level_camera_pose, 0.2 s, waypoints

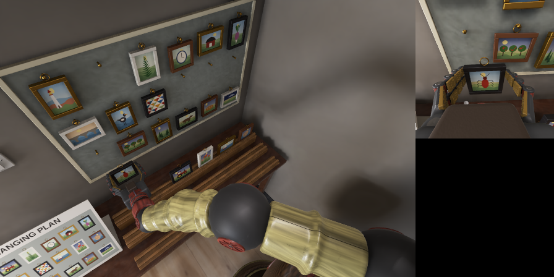R -340 767 437, -57 27 78, 80 -1 60, 99. Base. Camera 1037, 1 78 63, 100 -1 0
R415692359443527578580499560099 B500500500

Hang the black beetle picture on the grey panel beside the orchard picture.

R405688360442526577580499560088
